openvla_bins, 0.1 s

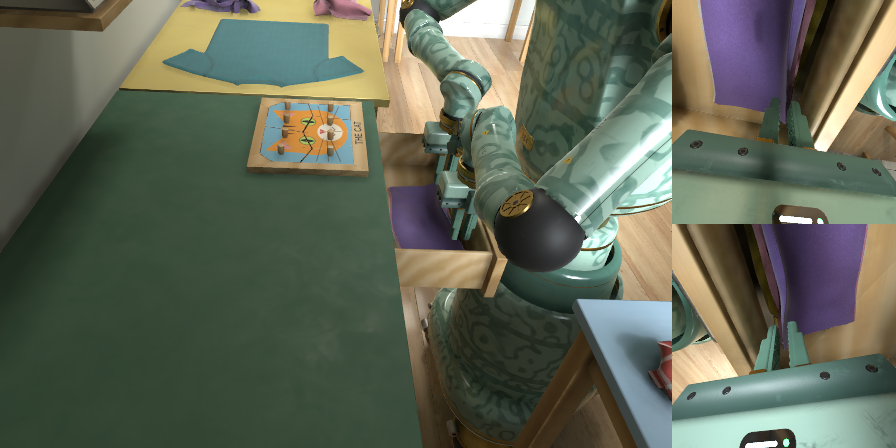R 226 -97 1064, -6 76 65, -100 -4 -6, 12. L 230 15 931, -6 77 64, 100 3 6, 12. Base. Camera 1307, 5 -76 -65

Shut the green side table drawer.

127 127 126 128 128 128 28 127 126 127 128 128 128 28 128 128 128
